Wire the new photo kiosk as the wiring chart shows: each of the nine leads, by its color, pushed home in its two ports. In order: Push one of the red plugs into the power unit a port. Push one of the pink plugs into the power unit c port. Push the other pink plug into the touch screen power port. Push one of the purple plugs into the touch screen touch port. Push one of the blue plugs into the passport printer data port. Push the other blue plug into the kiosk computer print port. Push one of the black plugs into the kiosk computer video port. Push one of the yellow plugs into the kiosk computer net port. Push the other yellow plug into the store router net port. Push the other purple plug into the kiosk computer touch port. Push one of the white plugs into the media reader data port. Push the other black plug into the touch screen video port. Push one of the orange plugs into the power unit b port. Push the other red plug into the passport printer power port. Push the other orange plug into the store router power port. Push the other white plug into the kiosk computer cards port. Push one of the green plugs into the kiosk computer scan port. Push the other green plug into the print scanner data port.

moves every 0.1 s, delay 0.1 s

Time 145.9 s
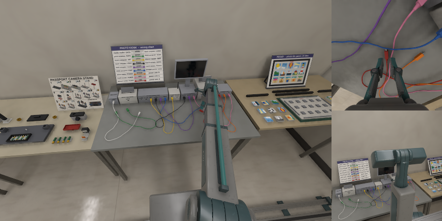C546 R575684437497600502565500576017e571625411

R500526500
R500515500
hold
hold
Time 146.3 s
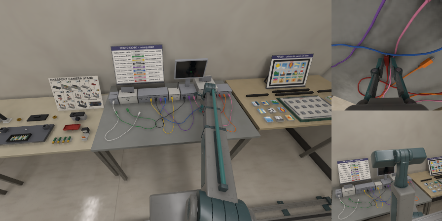C546 R575692437497600502565500576017e571633412

R500501500501500500483
hold
hold
hold
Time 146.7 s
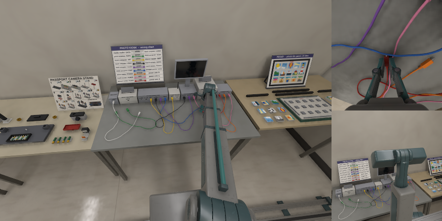C546 R575692437497600503565500576012e571633411

R500498500
R500489500
R500478500499501500500
R501467501499506500500
